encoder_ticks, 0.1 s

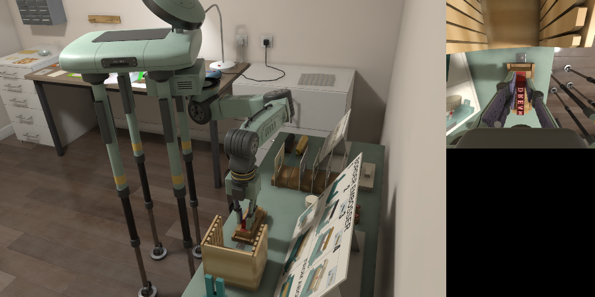R joints 32 105 86 81 -104 -96 -5, 382 -555 70, 0 0 -100, -94 34 0, 18. Torso joints 553. Base. Camera 405 -1345 760, -8 86 -50, 100 5 -6
2416,3243,3025,2971,863,954,1991,18,553,0,0,2048

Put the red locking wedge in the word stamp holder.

2416,3237,3028,2973,869,958,1991,13,553,0,0,2048
